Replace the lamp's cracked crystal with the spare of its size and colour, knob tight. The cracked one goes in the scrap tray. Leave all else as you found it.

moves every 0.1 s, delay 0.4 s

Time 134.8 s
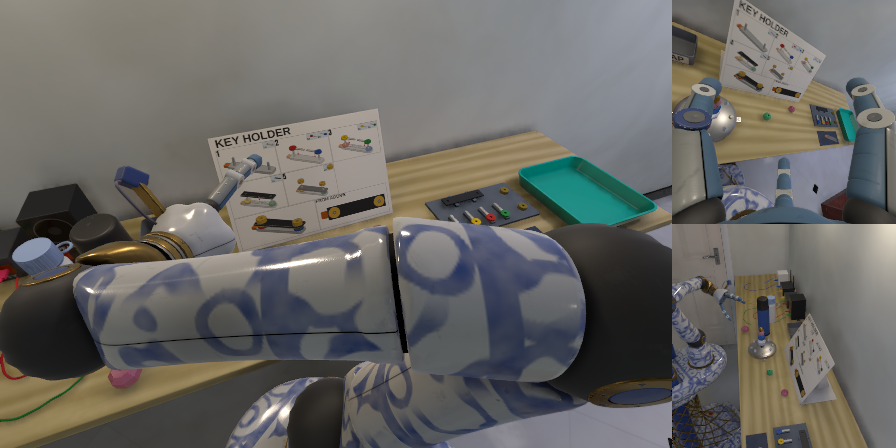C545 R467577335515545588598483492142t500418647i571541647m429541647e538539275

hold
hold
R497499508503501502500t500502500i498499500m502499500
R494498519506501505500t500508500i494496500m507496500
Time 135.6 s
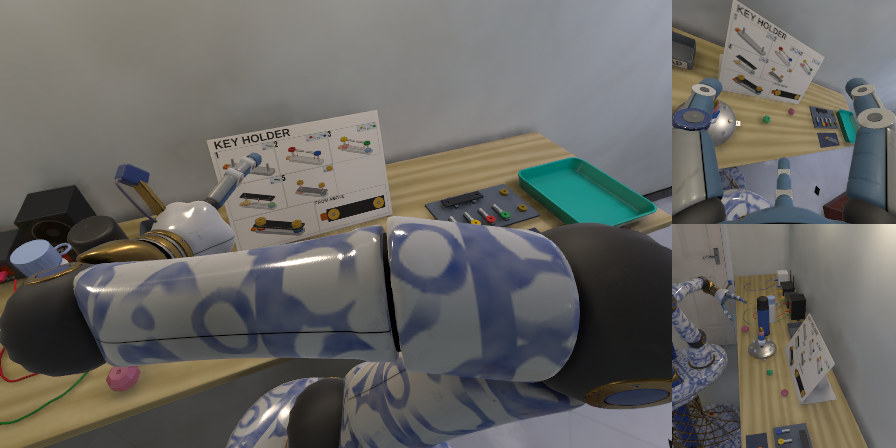C545 R465576339514542590599486491141t500421647i568539647m432539647e537538276

R483501553512493512500t500505500i491495500m509495500
R484505553510490510500t500505500i491495500m509495500
R485512549506485507500t500506500i491495500m509495500
R486519544501482504500t500508500i491495500m509494500
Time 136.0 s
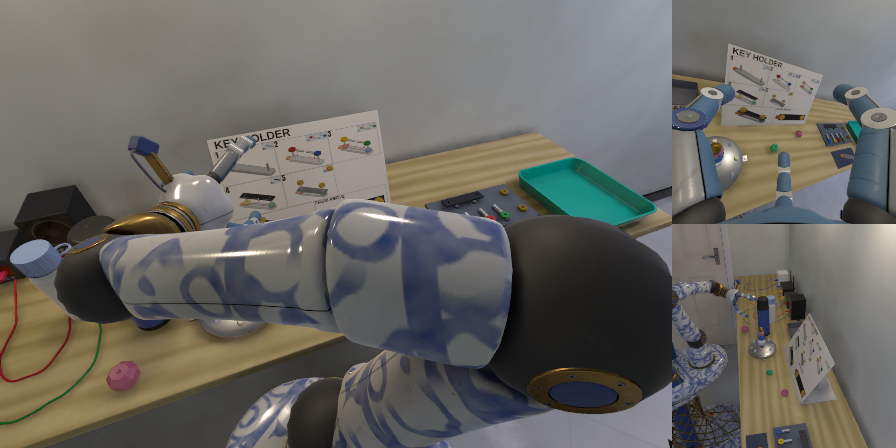C545 R459575358508527596599505490114t500434647i556532647m444532647e529535275

R491524535496481500500t500508500i490494500m509494500e496499509
R495525526494481497500t500508500i490494500m510494500
R500524516492482495500t500508500i490494500m510494500
R504523508491483494500t500508500i489494500m511494500
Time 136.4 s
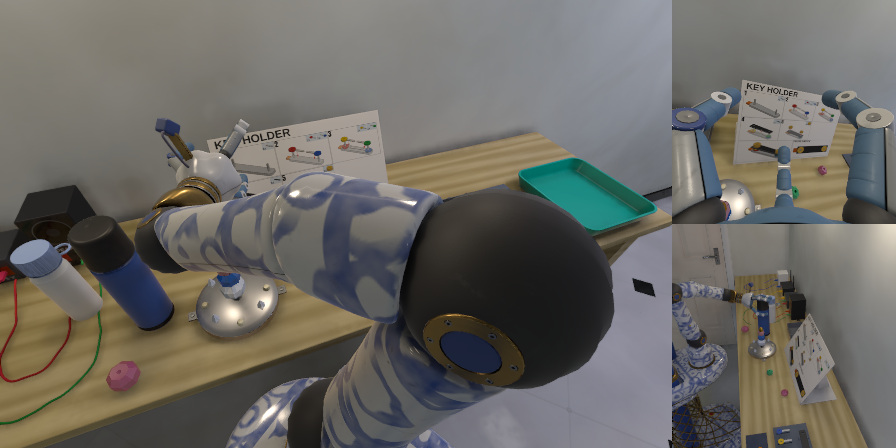C545 R451579378488519597598516509093t500441647i545526647m455526647e521532277

R508519502491484493500t500509500i490494500m510495500
R512516498491484493500t500512499i495497499m506497499
R517510492490484496500t500512499i496498499m504498499
R521504485489484498500t500505500
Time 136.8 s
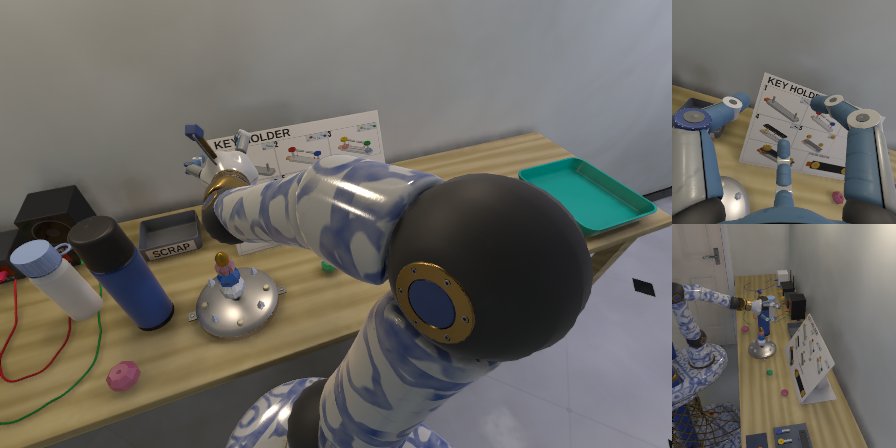C545 R450591386463533587593512535064t500453647i532518647m468518647e523533279

R524498478487488502500t500507498i487493496m513493496
R523494474485493505500t500501500i499500500m501500500
R517495476483498506500t500504500i502501501m498501501
R510500481481502505500t500509498i493496497m507496497
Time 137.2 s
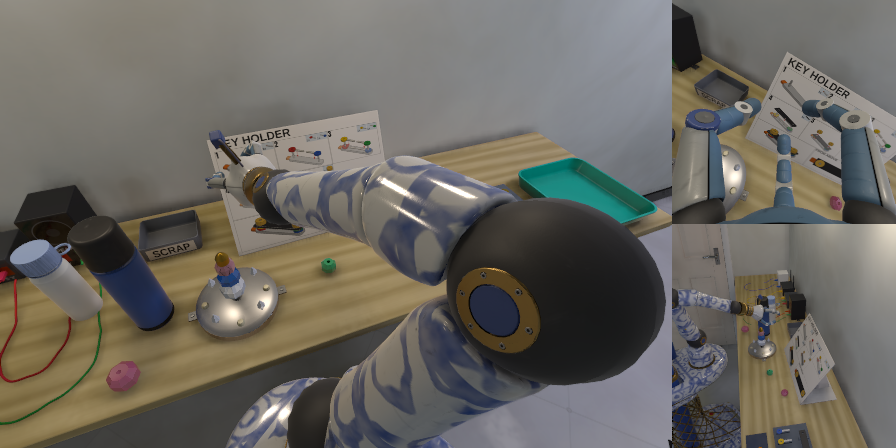C545 R456595382449545573585512552050t500464646i527516646m473516646e532536275

R504504486481505503500t500500501i503501501m497501501
R501506489481507502500t500500501
R500508491482508502500
R498509492482508501500i503502501m497502501
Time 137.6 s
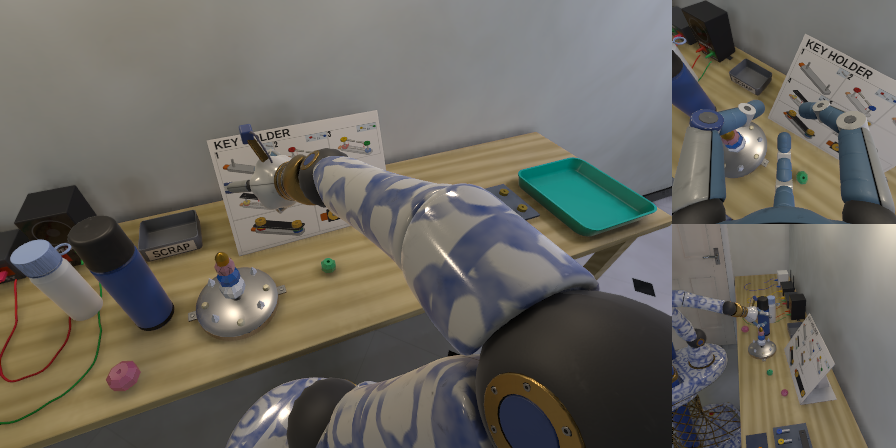C545 R464594372442556559581531550040t500469646i523514646m477514646e528536262

R497509493482507500500
R496509494482508499500
R495509495483509498500
R495509495484509498500
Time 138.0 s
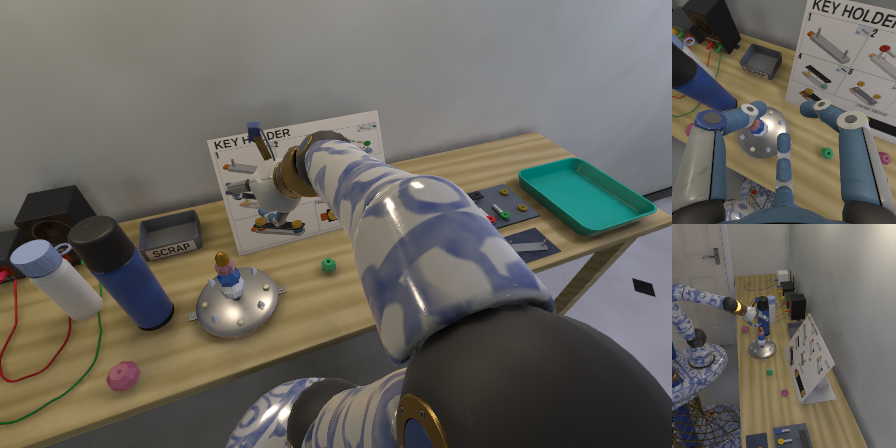C545 R464598367447571547585545528045t500469647i526515647m474515647e519534260

R494508495484509497500
R493508496484510497500
R492508496484510496500
R492507496485510495500
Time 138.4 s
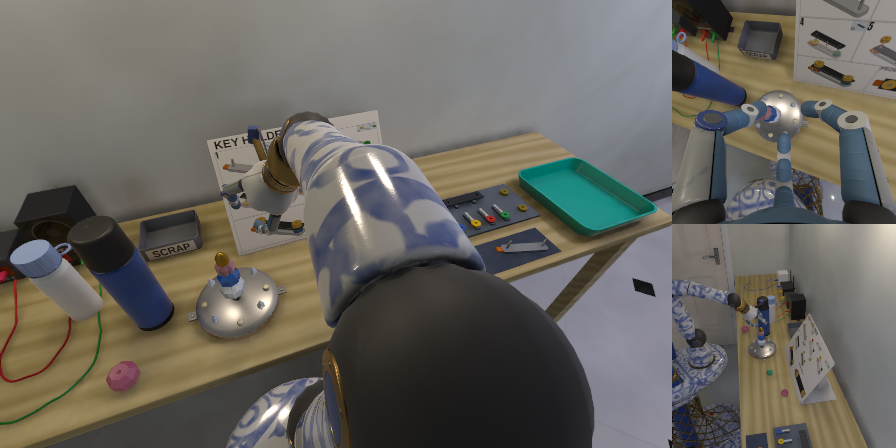C545 R463602364453581536588547508045t500469647i526515647m474515647e512532265

R491506497486511494500
R489506498486512493500
R487505498487512492500
R486504498489512491500
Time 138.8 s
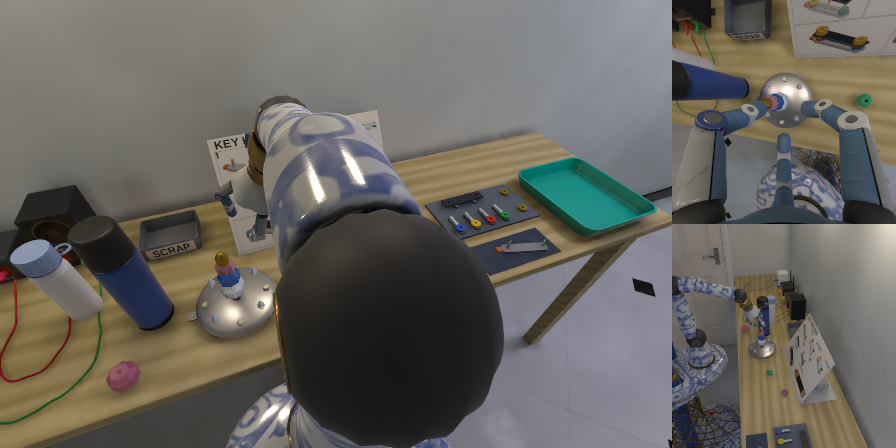C545 R460605362463590522590540485045t500469647i526515647m474515647e506530272

R483502498490512490500
R480501498491513490500
R478500498493513490500
R477499497495512489500
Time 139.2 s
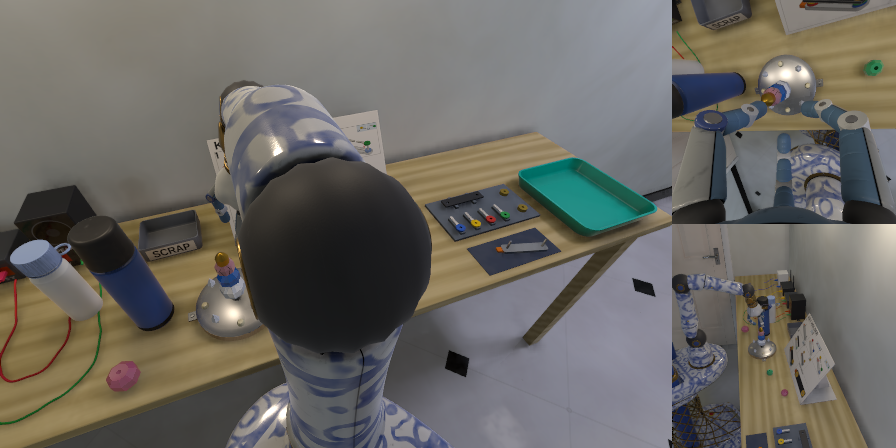C545 R455607360477597509589524462045t500469647i526515647m474515647e501530281

R481499498497509491500
R486499499499506494500
R493499499
R498500500500501500500
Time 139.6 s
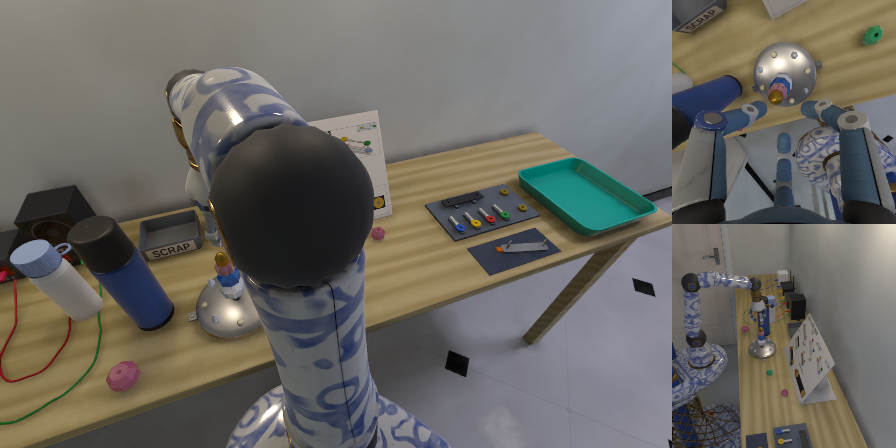C545 R447608359494600501583505445045t500469647i526515647m474515647e494531291

R500500500
hold
R500501500
R500507500500502500500
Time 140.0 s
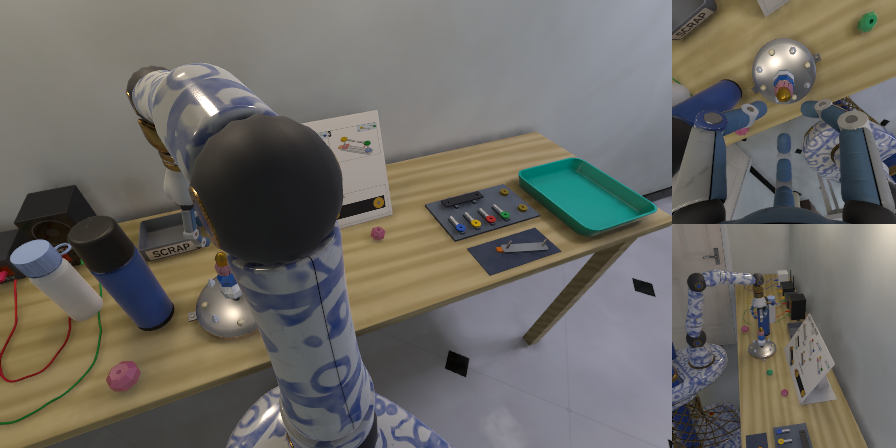C545 R443607359500600500580500440045t500469647i526515647m474515647e491532294

R500515499499504500500
R500521498500506500500
R500525498500507500500
R500525499500507500500
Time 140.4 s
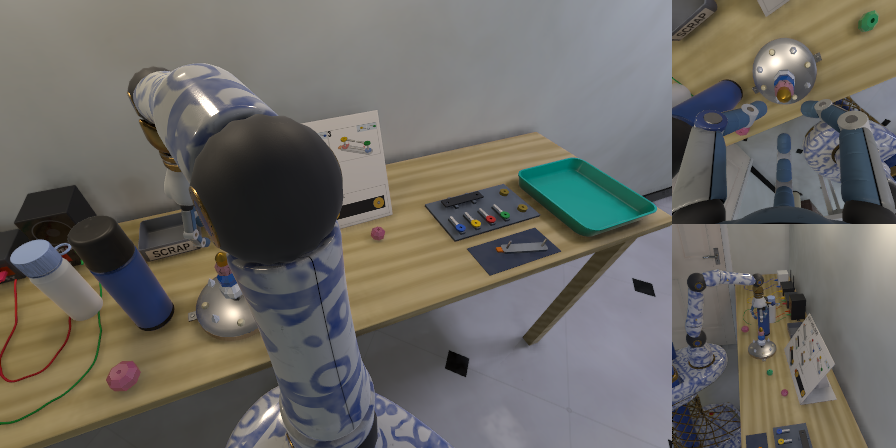C545 R443610359500600500579500438045t500469647i526515647m474515647e491532294

R500522500500506500500
R500518500500505500500
R500514499500504500500e494501500
R500508500
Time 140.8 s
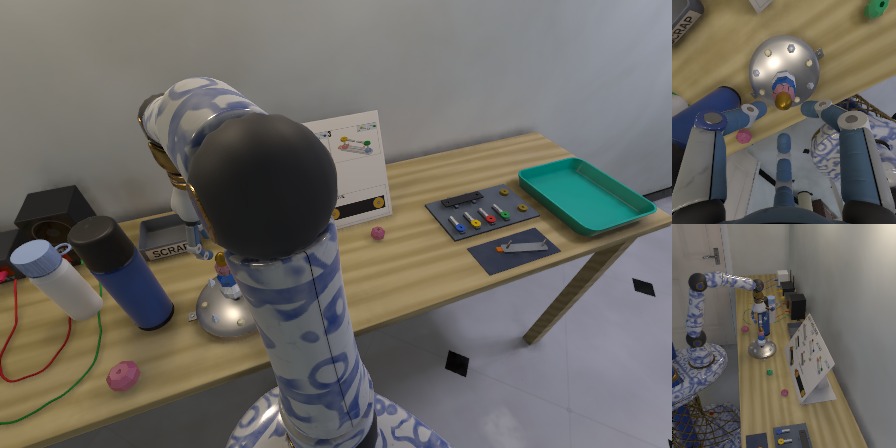C545 R443619358500600500573500432045t500469647i526515647m474515647e490532295

hold
hold
hold
R500504500t500503500i497498500m503498500
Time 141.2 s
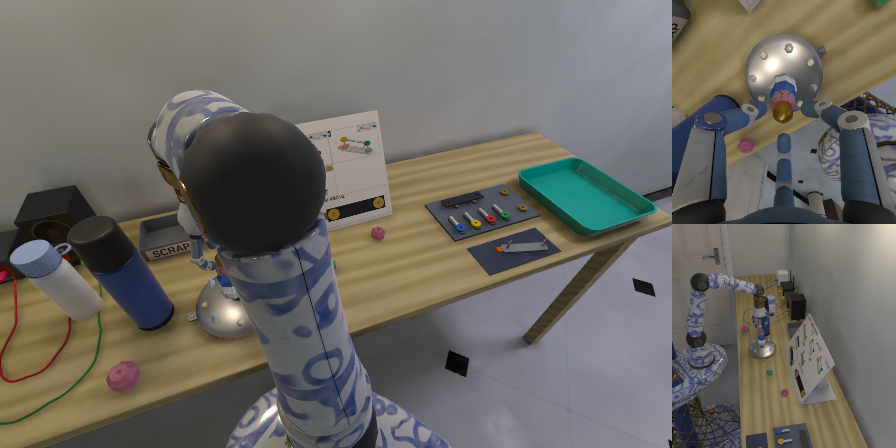C545 R443625358500600500569500428045t500469647i526515647m474515647e488533296

R500508500t500505500i496497500m505497500
R499510500t500505500i495497500
R499509500t500505500i495497500m505497500
R500506500t500505500i495497500m505497500
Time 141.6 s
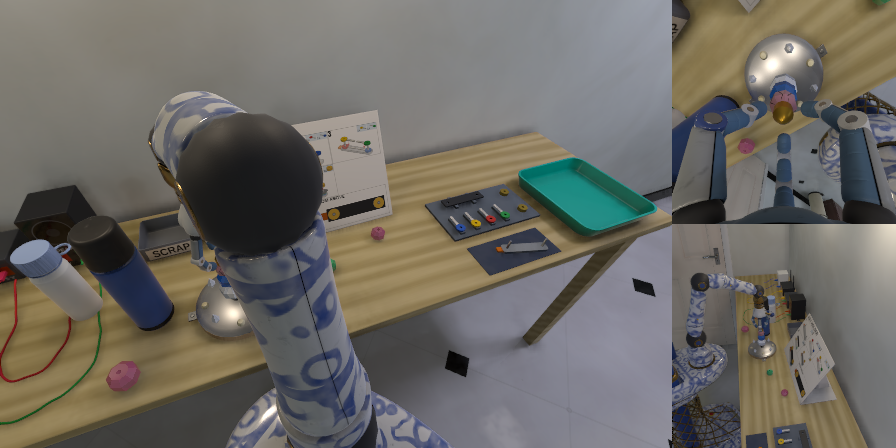C545 R443625358500600500569500428044t500470647i526515647m474515647e488533296

Rt500505500i495497500m505497500
Rt500505500i495497500m505497500
Rt500505500i495497500m505497500
Rt500501500i497499500m502499500
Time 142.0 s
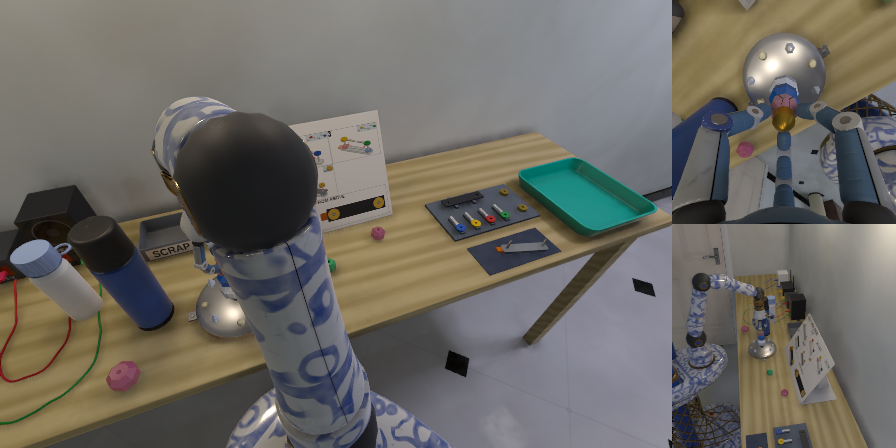C545 R443629358500600500569500428030t500477647i520512647m480512647e487533298

Rt500504498i494497497m506496497
Rt500509495i488493493m512493493
Rt500513494i484491491m516491491
hold
Rt500511495i486491492m514491492
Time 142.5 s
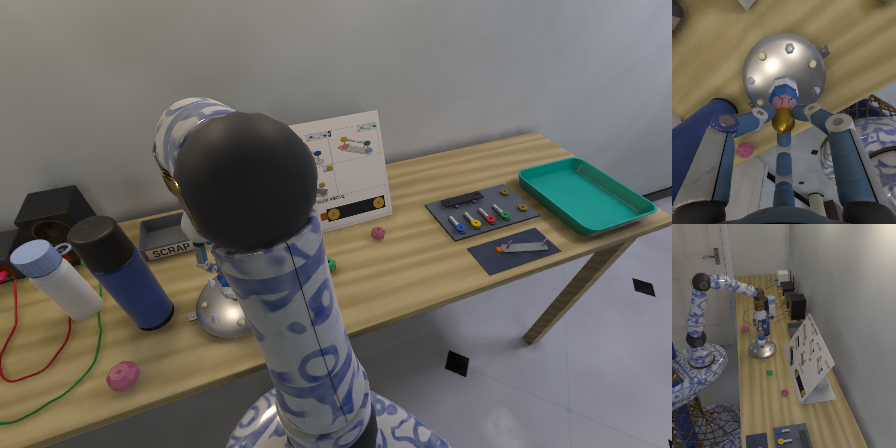C545 R443629358500600500569500428022t500480647i516509647m484509647e487533298

hold
R500499500500495500500
R500499500500488500500
R500499500500479500500
R500499501500471500500
R500499501501463500500
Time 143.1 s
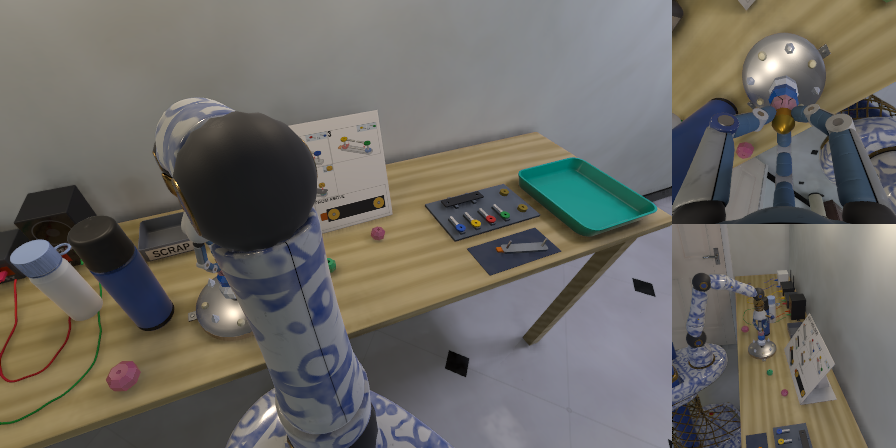C545 R443629358500600500571500429020t500481646i515509646m485509646e487533298

R500499500501456500500
R500499500500450500500
R500499501500447499500
R500499501500446499500
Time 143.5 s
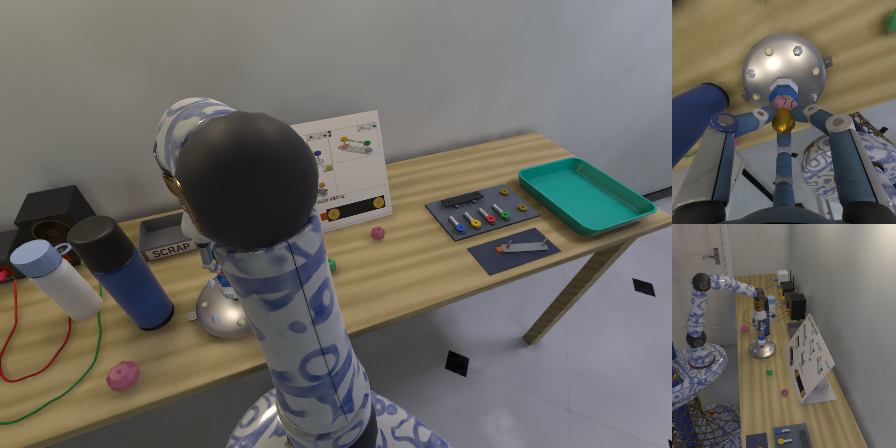C545 R443629358500600500590500456020t500481646i515509646m484509646e487533298

R500499501500445500500
R500500501500445500500
R500500500501445500500
R500499500501446499500i487490492
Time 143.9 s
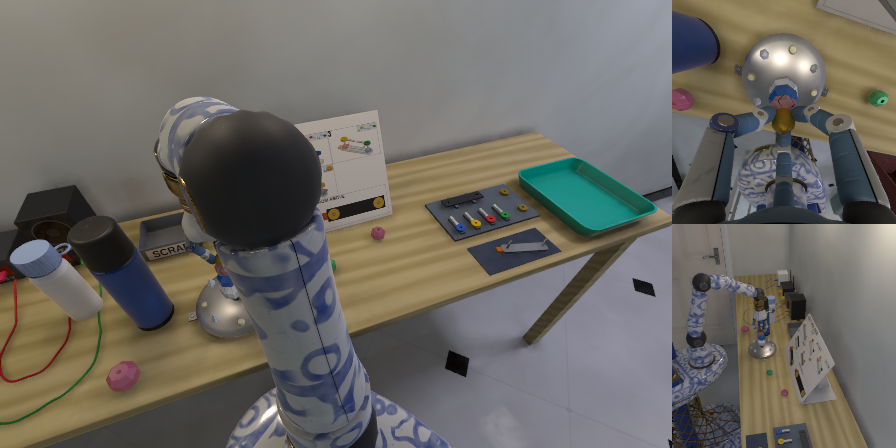C545 R443629358500600500596500528020t500481646i515509646m485509646e487533298

R500499500500446499500
R500500500500445499500
R500500500500445500500
R500499500500445499500
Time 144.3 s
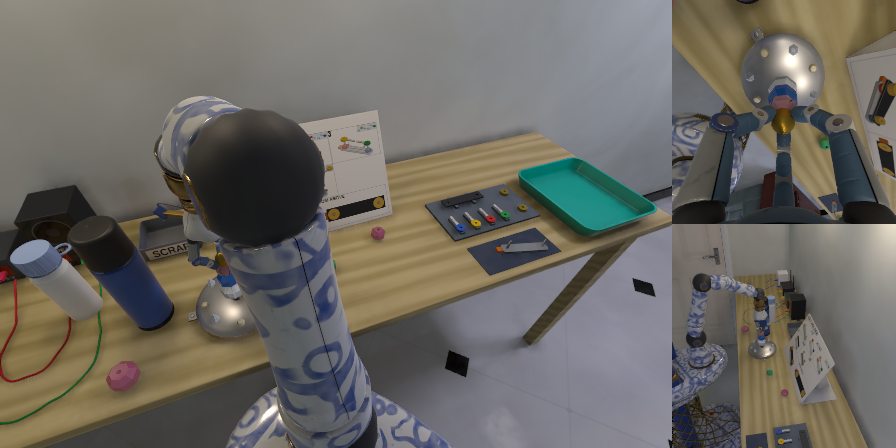C545 R443629358500600500537500593020t500481646i515509646m485509646e488533299

R500500500500445499500
R500500500500446499500
R500500500500446500500
R500500500500445500500
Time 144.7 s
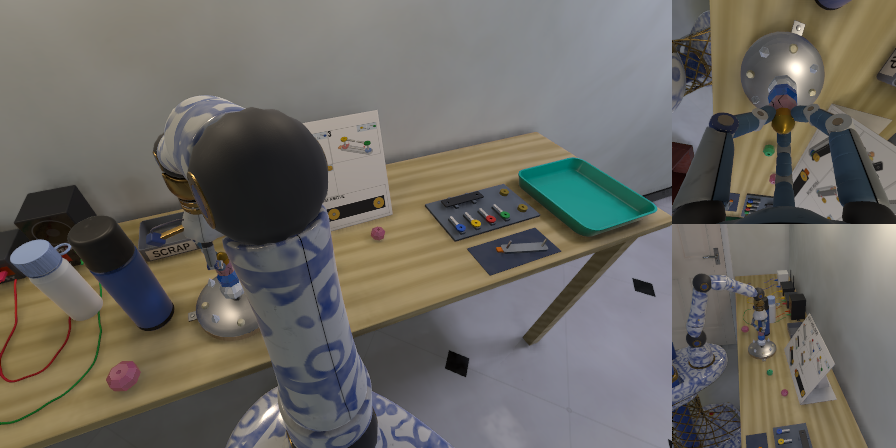C545 R443629358500600500468500595020t500481646i516509646m485509646e489533299

R500500500501445500500
R500500500501446499500
R500500500500445499500e505500504
R500500500500445499500
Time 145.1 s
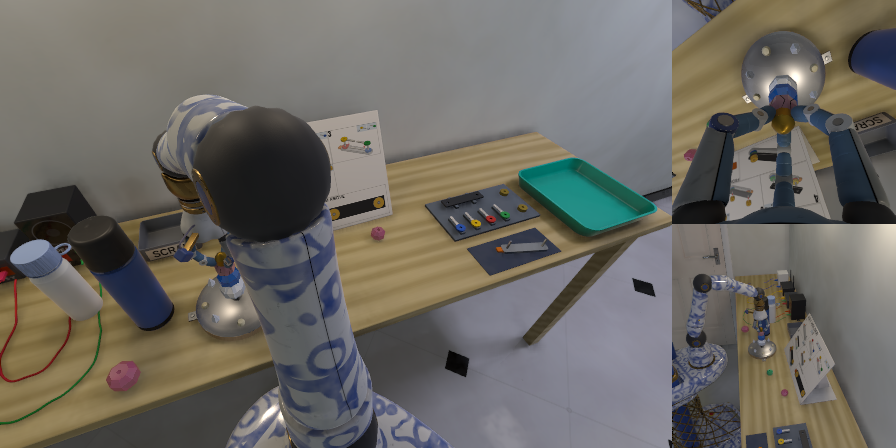C545 R443629358500600500410500543020t500481646i516509646m485509646e489533300

R500500500500446500500
R500500500500445500500
R500500500501445499500
R501500500501446499500
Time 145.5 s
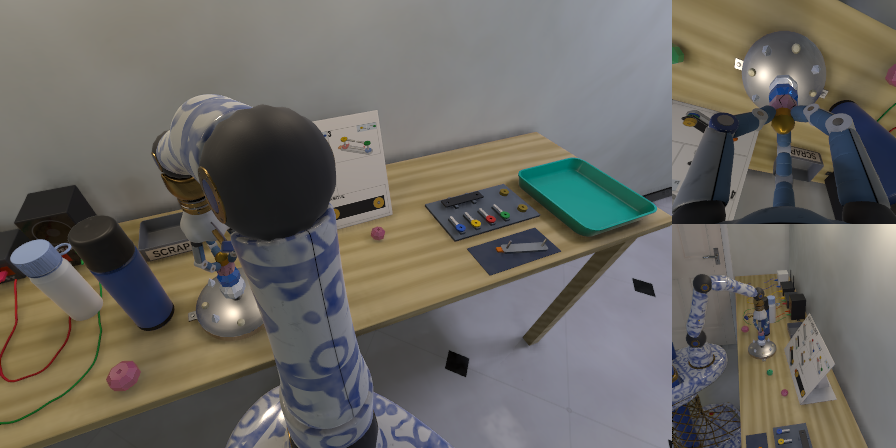C545 R443629358500600500407500465020t500481646i516509646m485509646e491533301

R501500500500445500500
R501500500500445500500
R500500500500447499500
R500500501500455499500
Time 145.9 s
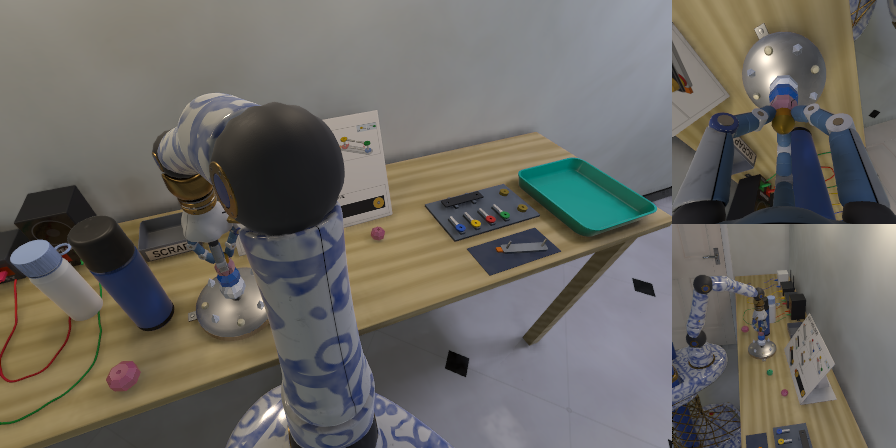C545 R443629358500600500470500405020t500481646i516509646m485509646e492533302

R500500501500465500500
R500500500500478500500e506501504
R500501500500489500500e509502507
R500501501500494500500e510502508
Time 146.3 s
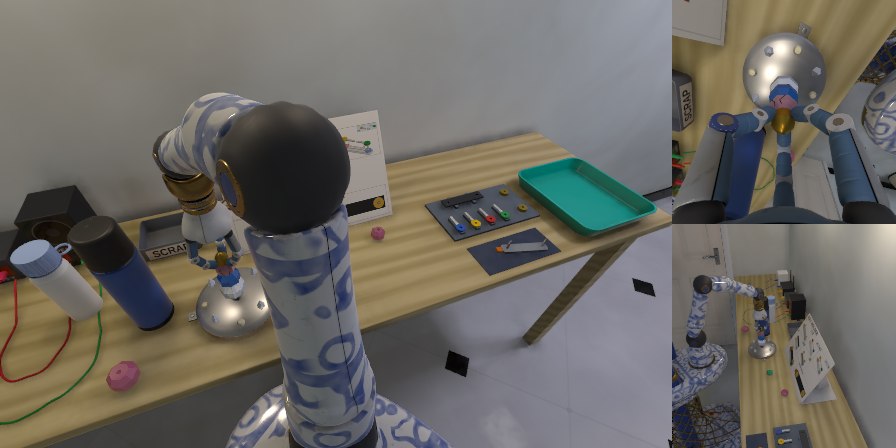C545 R443629358501600500537500407020t500481646i516509646m485509646e493533303

R500500500500494500500e511502509
R500501500500494500500i488490492m513490492e512503511
R500501500500493500500e513504512
R500500500500492500500e514505513
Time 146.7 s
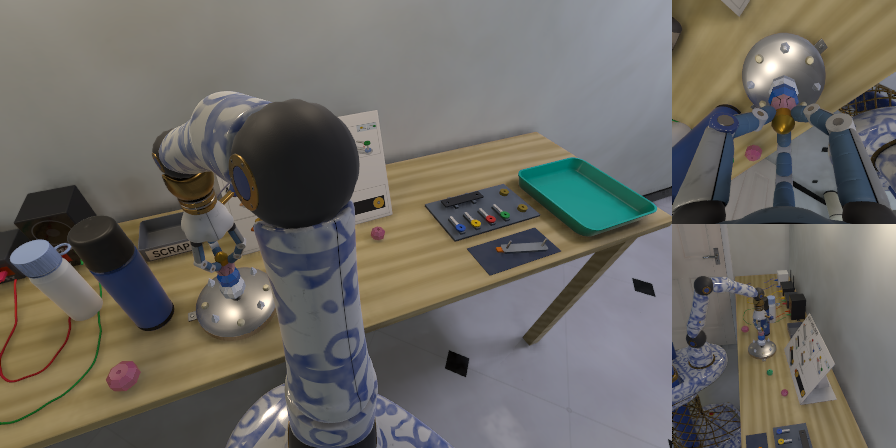C545 R443629358500600500562500421020t500481646i515509646m485509646e496534305

R500501501500491500500e515506515
R500501501500490500500e517508519
R500501501500488500500e519511522
R500501501500486500500e522514525
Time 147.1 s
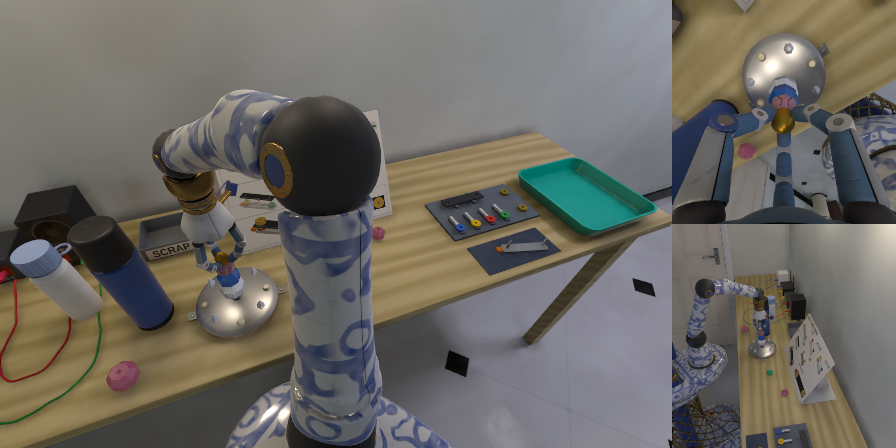C545 R443629358500600500570500428020t500481646i516508646m485508646e501535310

R500500500500485500500e523519529
R500501501500485500500e523523532
R500500501500486500500e521525532
R500500501500491500500
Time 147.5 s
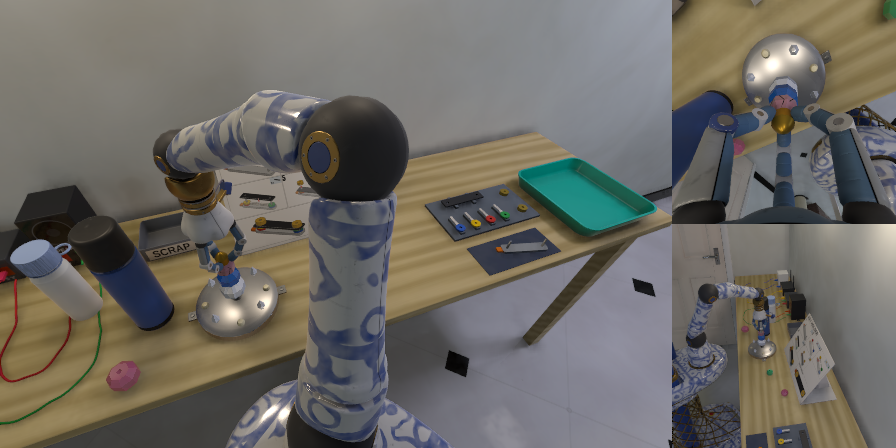C545 R443629358500600500580500441020t500481646i516508646m485509646e509540318

hold
hold
Rt500509496i491492495m510493494e501504505
Rt500503499i497497499m503497499
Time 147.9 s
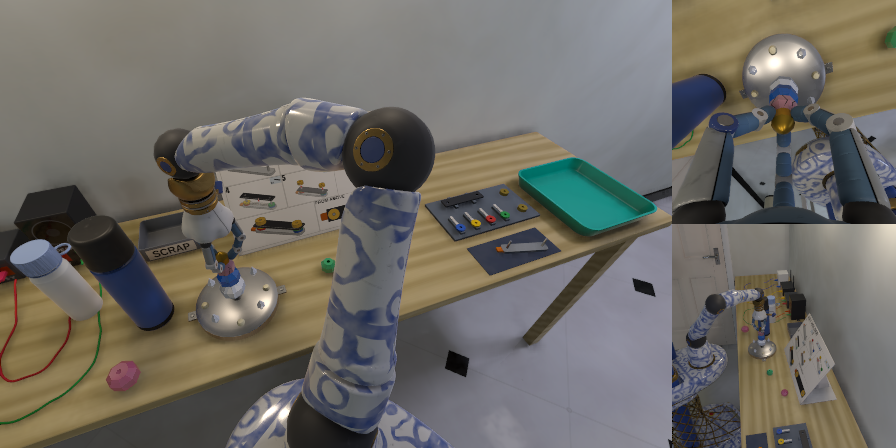C545 R443629358499600500591501459020t500481646i515509646m484508646e517548329

R499500500500502500500t500499500i501500500m499500500e502506507
R499500500500506500500t500499500i501501500m499500500e502507507
R500501501499515500500t500498500i501501500m499501500e503507507
R500501500499525500500t500498500i502501500m498500500e500501501
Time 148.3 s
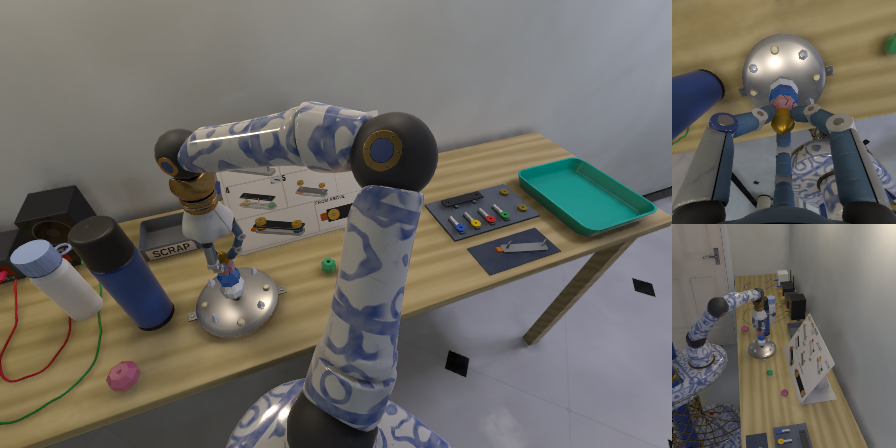C545 R443629358500600500592500460021t500481646i516509646m484509646e518549331

R500500500500538500500t500497500i503501500m497501500
R499500499500549500500t500498500
R500500499500554500500m498500499e482477473
R500500500500556500500i501501500m498501500
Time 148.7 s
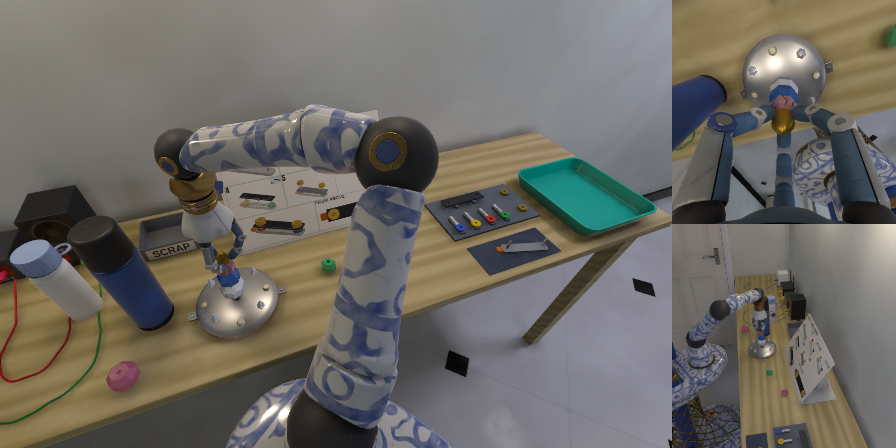C545 R443629358500600500581500441026t500478646i517510646m482511647e519551333

R500499500500556501500i501501500m499501500
R500499500500555501500t500499500i501501500
R501499500500555500500i501501500
R500499500500555500500
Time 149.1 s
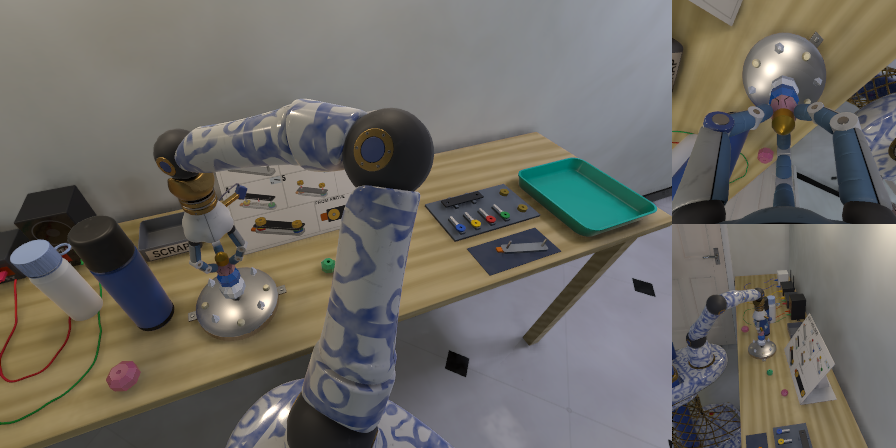C545 R443629358500600500528500404030t500476646i520511646m480511646e512543323

R500500500500555501500
R500500500500555501500
R500500500500555501500e490496491
R500499501500556501500
